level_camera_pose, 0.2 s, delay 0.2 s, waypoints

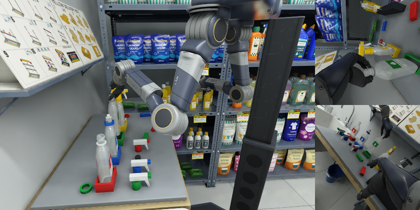R 148 418 1011, -30 94 -18, -81 -35 -47, 96, tips 14 -9 124, 24 102 126, 6 102 125, -10 40 66, -21 39 60. L -234 272 825, -65 75 13, -18 1 -98, 21, tips 15 -30 124, 24 -66 125, 6 -65 125, -10 -43 56, -22 -41 51. Base. Camera 563, 0 36 93, 100 1 0
R537605503470594482419465453096t500500500i500500500m500500500r500500500l500500500 L441568456435575513482501402021t500500500i500500500m500500500r500500500l500500500 B500500500

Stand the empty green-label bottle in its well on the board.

Ri500501500l500501499 L443569458435575513482501402006t501488497i499508498m500506498l501502502 B500500499
